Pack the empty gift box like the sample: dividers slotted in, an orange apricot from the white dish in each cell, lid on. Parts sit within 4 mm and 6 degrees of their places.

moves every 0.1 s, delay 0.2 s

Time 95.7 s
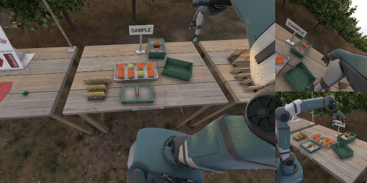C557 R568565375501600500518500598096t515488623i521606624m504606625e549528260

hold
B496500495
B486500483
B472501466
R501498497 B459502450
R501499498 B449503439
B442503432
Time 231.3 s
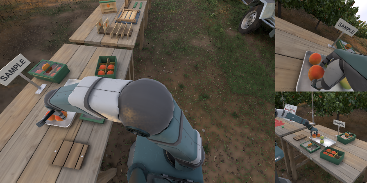C557 R398627300489598483417500555030t515515625i515576625m506544567e506541270

R524488551505503498500m500501499
R529499561506504497500
R530500562506504497500
R530500562506504497500
R530500563506504496500
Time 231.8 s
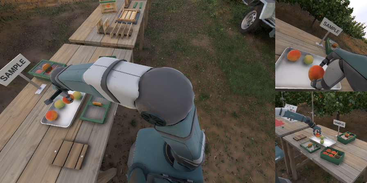C557 R409620325492599492420498560030t515515625i515576625m506544565e513539275

R530499563505504496500
R530499563505503496500
R530499563506503496500
R530500563506503496500
R531499563505503496500
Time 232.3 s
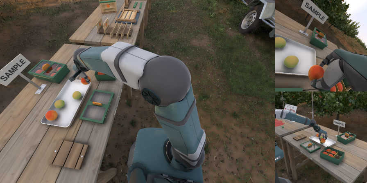C557 R425620357498600502424498565030t515515625i515576625m506545565e514541285

R531499562505502495500
R530499562505502495500
R530500562504502495500
R529500561504502495500
R528500557504501495500
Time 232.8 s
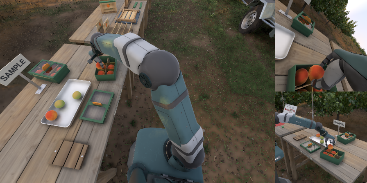C557 R440619389507599509427499568030t515515625i515576625m506545565e514549299

R522499544504500496500
R516499530
R508499515
hold
R501499501501500500500
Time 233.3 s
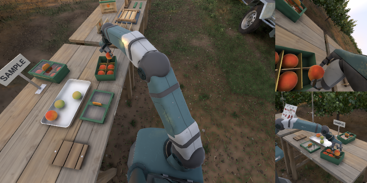C557 R450619409513598514427500569030t515515625i515576625m506545565e514558310

hold
R501501500500500500500
R500511499
R500520498
R500524499
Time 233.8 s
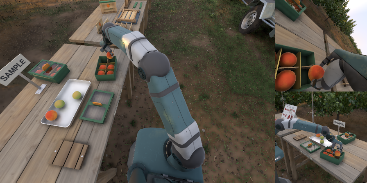C557 R450621409513598514427500568030t515515625i515576625m506545565e514558311

R501521500
R501515500
R500508500
R500503499
hold
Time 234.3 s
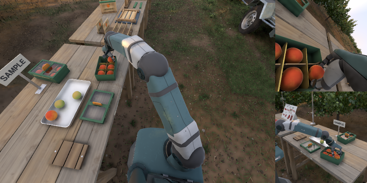C557 R450630409513598514427500568030t515515625i515576625m506545565e513560311

R500499500
hold
R500500500t500505500i500495500
Rt500502500i500498500
Rt500499500i500501500
R500495500t500497500i500503500
R500488499t500495500i500506500
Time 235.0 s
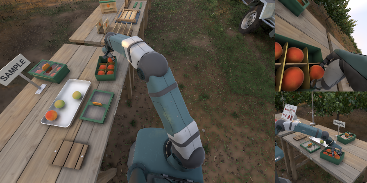C557 R450631409513598514427500568031t515514625i515576625m506545565e513560312

R499479498t500493500i500509500m500499504
R497475496m500500506
R492479489499499500500m500500506
R487488480499498500500t500499500m500500505
R478496466499496501500m500499504
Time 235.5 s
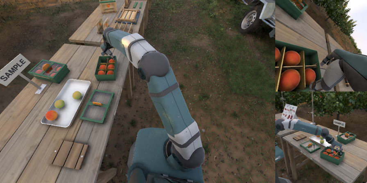C557 R449622408513598514427500568042t515508625i515585625m506544569e514557309

R471499455499495502500
R466501447498494502500m500500501
R465501445497494502500
R464502444497493502500
R463501443498493502500
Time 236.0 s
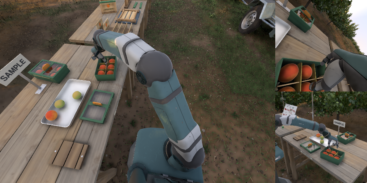C557 R436621387509599513421500562043t515507625i515586625m506543574e511550298

R463501444497493502500
R463501444497493501500
R463501444497493501500
R463501443497492502500
R463502443497493502500
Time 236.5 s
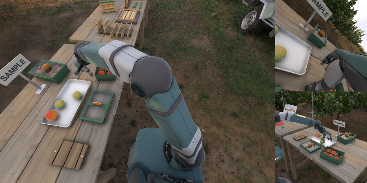C557 R417621358505599509414500551043t515507625i515586625m506543574e507546288

R464501443497493501500
R463501443497492501500
R463501443497492501500
R464501443497493501500
R464502443497493501500
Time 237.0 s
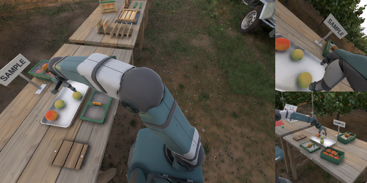C557 R398622330502600505408500539043t515507625i515586625m506543574e500547279

R465504446497494501500
R469508451497495501500
R480514467498496501500
R491519484
R497514495
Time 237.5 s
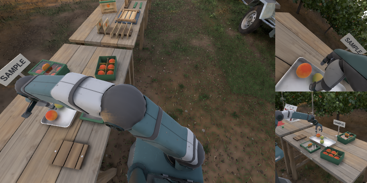C557 R381625303501600500404501529043t515507625i515586625m506543574e491553273

hold
hold
hold
hold
hold
